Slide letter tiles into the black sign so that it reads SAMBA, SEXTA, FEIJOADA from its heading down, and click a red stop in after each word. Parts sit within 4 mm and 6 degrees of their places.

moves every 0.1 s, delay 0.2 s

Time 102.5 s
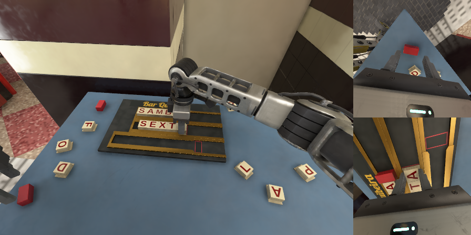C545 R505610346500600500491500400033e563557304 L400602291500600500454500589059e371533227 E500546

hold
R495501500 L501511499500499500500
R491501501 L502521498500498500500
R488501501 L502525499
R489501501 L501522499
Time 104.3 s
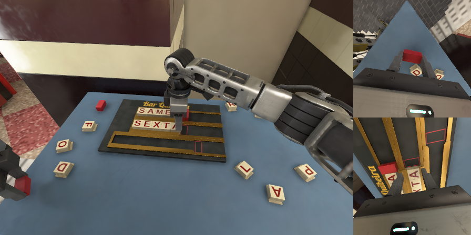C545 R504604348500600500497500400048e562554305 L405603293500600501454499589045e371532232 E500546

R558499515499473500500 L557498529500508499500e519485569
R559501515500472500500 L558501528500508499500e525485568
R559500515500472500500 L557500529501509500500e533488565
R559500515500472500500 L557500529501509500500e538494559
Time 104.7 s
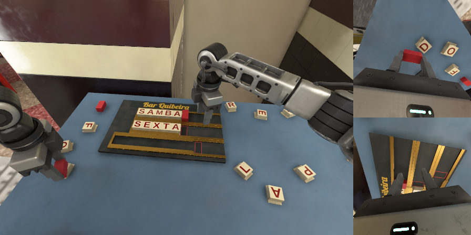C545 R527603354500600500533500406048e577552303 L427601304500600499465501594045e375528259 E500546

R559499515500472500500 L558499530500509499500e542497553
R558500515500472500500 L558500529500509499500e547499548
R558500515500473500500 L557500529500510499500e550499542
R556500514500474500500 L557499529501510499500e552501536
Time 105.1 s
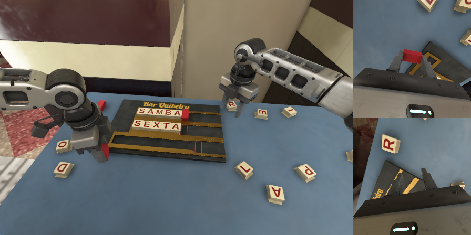C545 R552602361500600500569500427048e590548299 L452601317500600500477500597045e391524285 E500546

R551500513501475500500 L557500529501509500500
R541500510501480500500 L557500530501509500500
R530500508500485499500 L557500529500509500500
R517500505500491499500 L554500528500509499500
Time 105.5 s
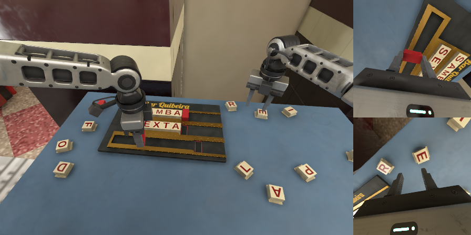C545 R576602367499600500591500458048e595545297 L477600330500600500491500600045e414524301 E500546

R507500502 L549500526501508499500e553506509
R502500501500499500500 L539503521501506500500
R501500500 L528506516501505500500
L516511510
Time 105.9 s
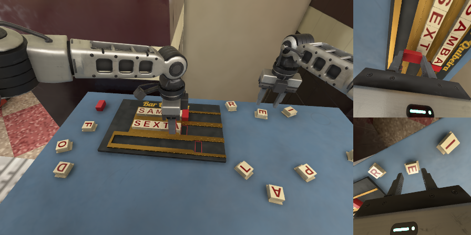C545 R584603369500600500596500472048e594544297 L500601341500600499504501600045e438528308 E500546

L507513506
L501514503
L500513501
L500508500
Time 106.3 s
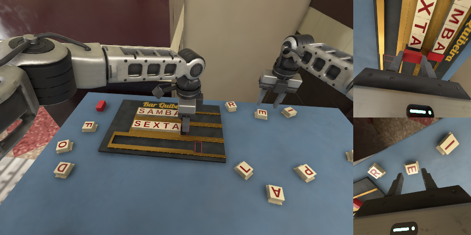C545 R585603369500600500596500472048e594544298 L508605346500600499508501600045e449533309 E500546

L500504500
hold
hold
hold
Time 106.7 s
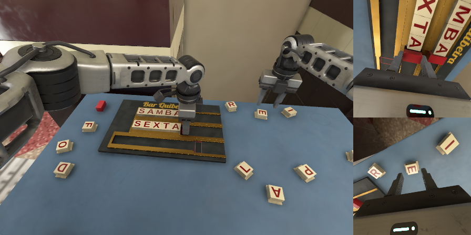C545 R585603369500600500596500472048e594544298 L509609346500600500508500600045e450535308 E500546

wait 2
L497501500500501500500
L494502500
L495504500500501500500
L498505500
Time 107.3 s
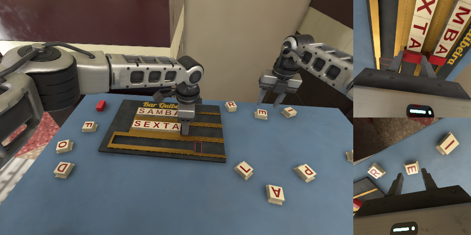C545 R585603369500600500596500472048e594544298 L508609346500600500509500600045e450535308 E500546

L500507500
L500509500
L500511500
L499513500
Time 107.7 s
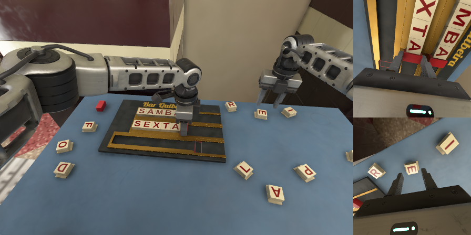C545 R585603369500600500596500472048e594544298 L507611347500600500510500600045e449536309 E500546

hold
L499512499
L499508499
L499504499
hold
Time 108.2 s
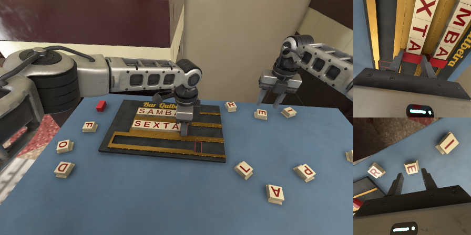C545 R585603369500600500596500472048e594544298 L507611347500600500510500600045e449537309 E500546

hold
hold
hold
L499500499
L499497499
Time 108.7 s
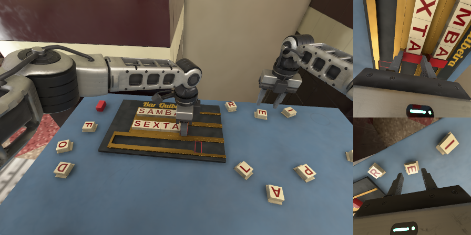C545 R585603369500600500596500472048e594544298 L507611347500600500510500600045e449536308 E500546

hold
L499496499
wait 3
L500499499500500500500
hold
hold
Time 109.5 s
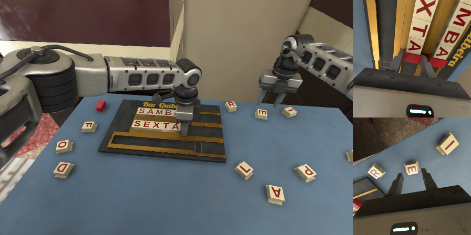C545 R585603369500600500596500472048e594544297 L507611346500600500510500600045e448536308 E500546

hold
L500500500
hold
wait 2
L500500500500500500514
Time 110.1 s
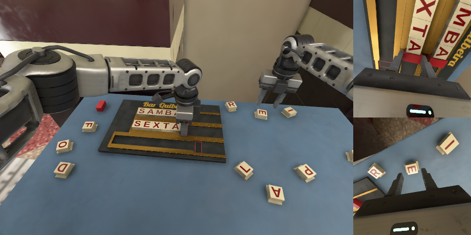C545 R585603369500600500596500472048e594544298 L507611346500600500510500600045e449536308 E500546

hold
hold
hold
L500497500500500500489
L500489499
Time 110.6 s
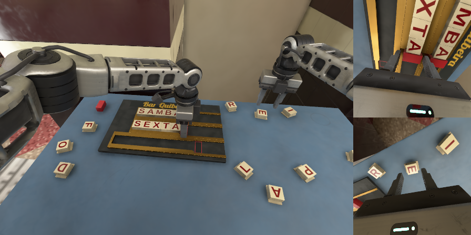C545 R585603369500600500596500472048e594544298 L507611346500600500510500600059e449536308 E500546

L497482499500501500500
L488484500500505500500
L477490501499511500500
L461493503499519500500
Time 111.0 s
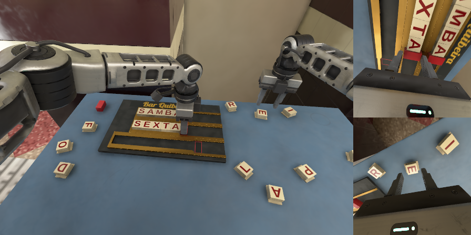C545 R585603369500600500596500472048e594544298 L507606346500600500510500599048e447534309 E500546

L449495503500525500500e456492496
L443498504500527500500e453494492
L441499504500528500500e454496489
L440500504500529500500e455496486
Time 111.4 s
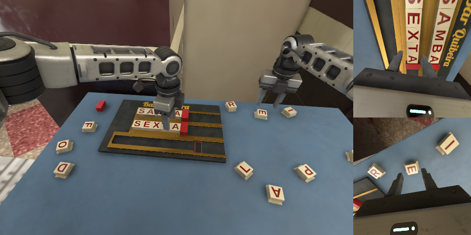C545 R585603369500600500596500472048e594544298 L491603347500600500535500594048e433531308 E500546

L440500504500530500500
L441501503499530501500
L441500504500529501500
L441500504500529500500
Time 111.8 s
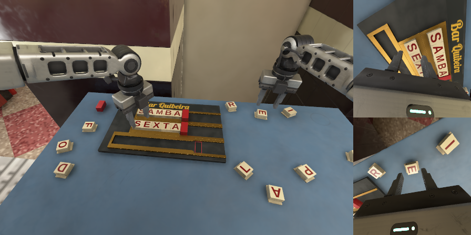C545 R585603369500600500596500472048e594544298 L466603349501600500571499571048e414530302 E500546

L442500504500529500500e472498481
L444501504500527500500e476498481
L449500504500525500500e481498485
L460500502500520501500e486500488
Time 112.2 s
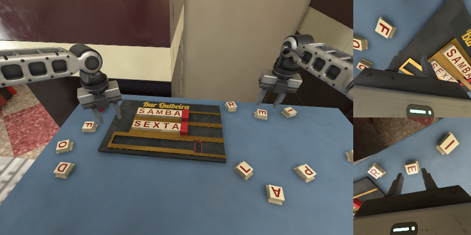C545 R585603369500600500596500472048e594544298 L441603350500600500594500535048e400530293 E500546

L472500502500515501500
L483500501500509500500
L492500501500504500500
hold
